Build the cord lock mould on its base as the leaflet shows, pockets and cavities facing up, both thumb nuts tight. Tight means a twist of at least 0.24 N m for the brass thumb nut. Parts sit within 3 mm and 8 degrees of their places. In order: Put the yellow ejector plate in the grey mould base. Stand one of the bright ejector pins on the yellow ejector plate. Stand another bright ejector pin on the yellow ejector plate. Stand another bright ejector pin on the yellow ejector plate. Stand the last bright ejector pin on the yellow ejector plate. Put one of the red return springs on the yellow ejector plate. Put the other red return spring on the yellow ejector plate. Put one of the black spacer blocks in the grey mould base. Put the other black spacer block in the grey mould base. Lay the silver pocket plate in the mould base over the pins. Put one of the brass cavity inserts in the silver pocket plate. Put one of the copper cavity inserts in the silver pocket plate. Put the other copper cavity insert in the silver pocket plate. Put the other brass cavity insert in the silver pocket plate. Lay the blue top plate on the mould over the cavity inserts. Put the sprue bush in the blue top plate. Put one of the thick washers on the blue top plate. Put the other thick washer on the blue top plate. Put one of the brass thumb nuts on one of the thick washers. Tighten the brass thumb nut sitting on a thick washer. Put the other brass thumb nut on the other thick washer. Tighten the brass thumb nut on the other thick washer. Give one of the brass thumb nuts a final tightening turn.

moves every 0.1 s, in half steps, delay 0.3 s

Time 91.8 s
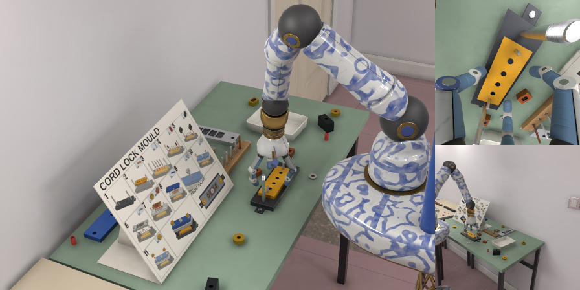C536 R522798619496600502414496551084t500451647i544525646m456525647e535664579

Re502498497
hold
hold
hold
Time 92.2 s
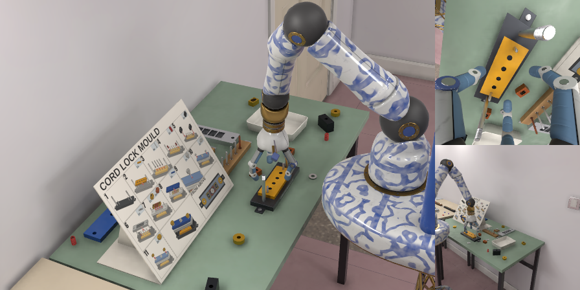C536 R522794619496600502414496551084t500450647i544525646m456525647e537662576

R498492503t500506500i495497500m505497500
R491484508t500511500i490494500m510494500
R477480520500498500500t500512500i490494500m510494500
R457478532t500512500i490494500m510494500
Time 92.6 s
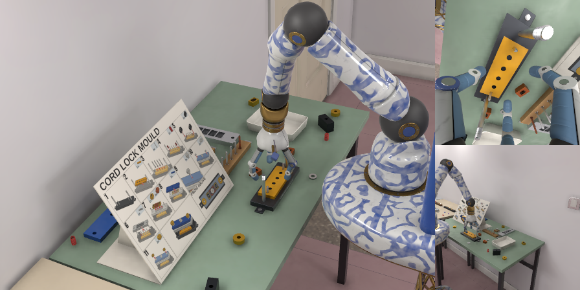C536 R522793619496600502414496551083t500451647i543525646m457525647e537662576

R437478547498498499500t500512500i490494500m510494500e471528495
R424480557500496497500t500512500i490494500m511494500
R418484562500496497500t500512500i490494500m511494500
R420484562500496500500t500511500i489494500m511494500
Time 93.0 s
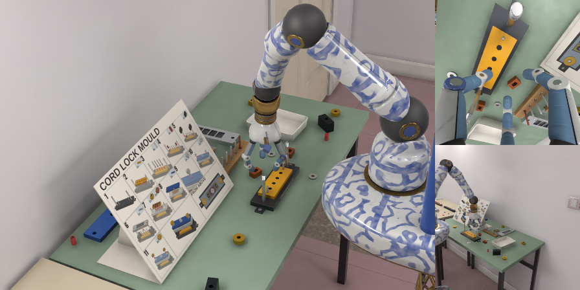C536 R515789624496600501413496550057t500464647i532519647m468519647e537663575

R432486554500496500500t500505500i495498500m505497500
R444490542t500504500i495497500m505497500
R462494529500498497500t500504499i495497498m505497498
R478496518t500513494i485491492m515491492
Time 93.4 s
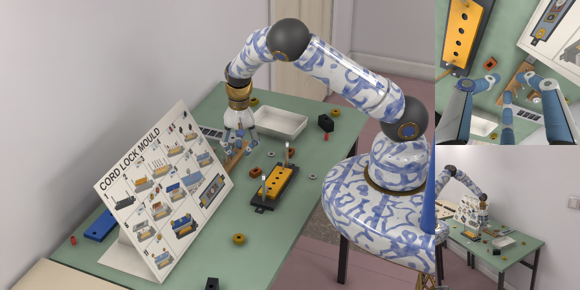C536 R498785638498600501412498547029t500479647i520512647m480512647e529672578

R489498507t500503499i497498499m503498499
Rt500496501i503501502m497502502
Rt500493503i507504504
hold
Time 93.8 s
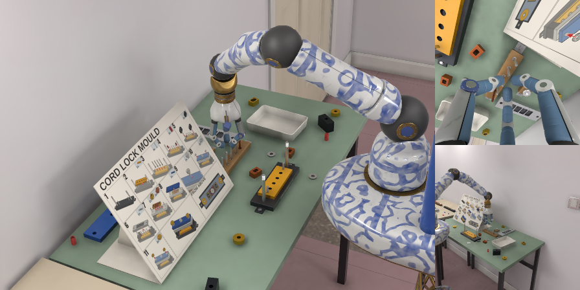C536 R491784644500600500411500546009t500487644i511506643m490506643e525678583

hold
R500506500m499500500e494508495
R498514499
R497524498
